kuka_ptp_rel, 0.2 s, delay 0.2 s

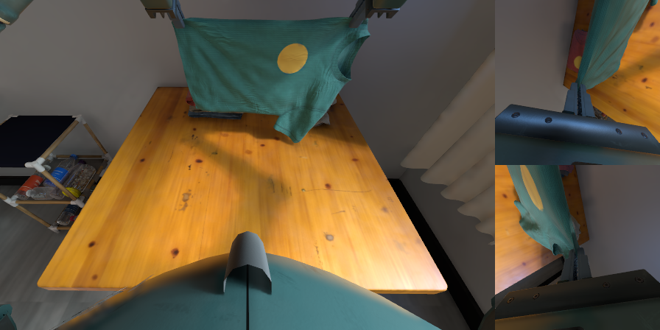R joints 110 40 -84 82 -104 81 -47, 629 -230 1090, 65 0 -76, 76 -2 65, 4. L joints 102 28 -73 80 -114 89 -42, 631 147 1089, 64 0 -77, -77 0 -64, 4. Torso joints 279. Base. Head 0 48. Camera 108 0 1206, 67 0 -74, 0 -100 0

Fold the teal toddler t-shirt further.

R: PTP_REL {A1 -1.46, A2 3.72, A3 -0.40, A4 7.61, A5 -1.31, A6 -0.39, A7 4.10}
L: PTP_REL {A1 -2.12, A2 3.22, A3 -0.35, A4 7.71, A5 -0.72, A6 0.35, A7 4.34}
L: GRIP(3.7)
